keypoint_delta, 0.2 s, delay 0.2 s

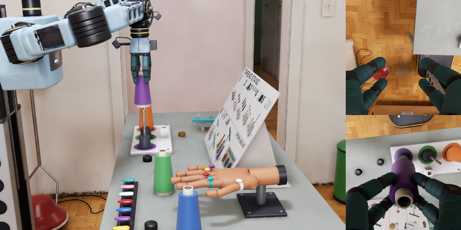R -109 259 1389, 0 100 0, 6 0 100, 20, tips 19 -17 130, 19 19 130, -19 19 131, -19 -18 130. L -144 200 1920, 0 100 0, 6 0 -100, 50, tips 19 33 131, 19 -33 131, -19 -33 131, -19 33 131. Base. Camera 510, -1 27 96, 100 3 0

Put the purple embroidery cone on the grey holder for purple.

R499534499503501515501501486t499511496i500482493m500481493r500517493 L500500500t500500500i500500500m500500500r500500500 B500500500
